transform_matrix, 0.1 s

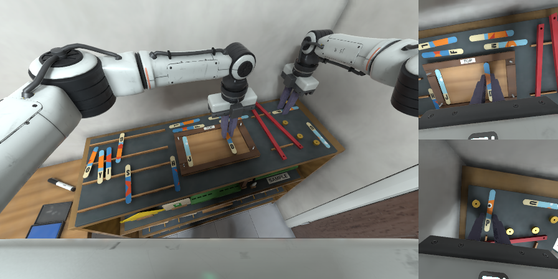R 636 -313 24, 0 0 -100, -96 -28 0, 26. L 487 -64 47, 0 0 -100, 27 -96 0, 14. Base. Head 0 54. Camera 143 0 487, 58 0 -81, 0 -100 0
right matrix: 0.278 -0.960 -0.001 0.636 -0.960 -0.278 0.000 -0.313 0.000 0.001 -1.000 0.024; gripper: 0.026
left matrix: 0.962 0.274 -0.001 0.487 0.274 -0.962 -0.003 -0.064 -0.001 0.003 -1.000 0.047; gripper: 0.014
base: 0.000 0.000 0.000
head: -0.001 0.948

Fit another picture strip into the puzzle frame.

right matrix: 0.278 -0.961 -0.003 0.636 -0.961 -0.278 -0.001 -0.313 0.000 0.003 -1.000 0.023
left matrix: 0.962 0.275 0.001 0.487 0.275 -0.962 -0.002 -0.064 0.000 0.002 -1.000 0.039; gripper: 0.000
head: -0.003 0.946
